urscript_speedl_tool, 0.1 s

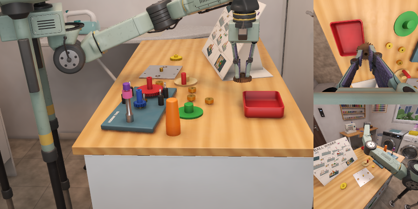R 234 358 1046, 0 100 0, -97 0 26, 15. Base. Camera 473, -3 40 92, 100 6 0

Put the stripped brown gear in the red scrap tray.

speedl(in_tool([0.000, 0.000, 0.000, 0.00, 0.00, 0.00]), a=5)
rq_move(236)
set_base([0.010, -0.140, 0.00])
